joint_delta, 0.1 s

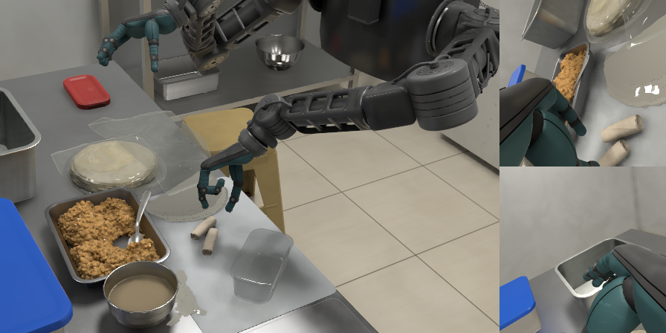R joints 25 39 -14 136 12 -94 102, 545 -258 316, 66 39 -64, 55 -84 5, 96, tips 15 -12 123, 21 106 124, 4 106 125, -13 107 122. L joints 96 24 -118 110 36 -53 53, 521 4 84, 33 26 -91, -61 79 0, 20, tips 15 -22 124, 16 -72 125, 6 -43 75, -10 -40 67. Torso joints 296. Camera 1280 856 918, -59 -60 -54, -73 68 5

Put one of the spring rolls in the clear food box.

R500500500500499500500500 L457491491449464532496501t500500500i500500500m500499500r500500500
